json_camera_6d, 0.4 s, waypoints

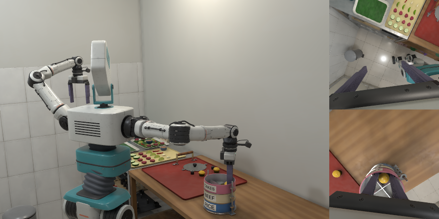R 313 357 1541, 3 99 17, -25 17 -95, 42. L -551 -54 2088, 3 98 17, 87 6 -49, 128. Base. Camera 1568, -3 -99 -17
{"right": {"position": [0.313, 0.357, 1.541], "rotation": [0.967, 0.017, -0.253, -0.252, 0.167, -0.953], "gripper": 0.042}, "left": {"position": [-0.551, -0.054, 2.088], "rotation": [0.491, -0.163, 0.856, 0.871, 0.056, -0.489], "gripper": 0.128}, "base": [0.000, 0.000, 0.000]}

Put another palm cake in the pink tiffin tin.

{"right": {"position": [0.310, 0.337, 1.538], "rotation": [0.967, 0.017, -0.253, -0.252, 0.167, -0.953], "gripper": 0.042}, "left": {"position": [-0.550, -0.054, 2.088], "rotation": [0.491, -0.163, 0.856, 0.871, 0.057, -0.488], "gripper": 0.128}, "base": [0.000, 0.000, 0.000]}
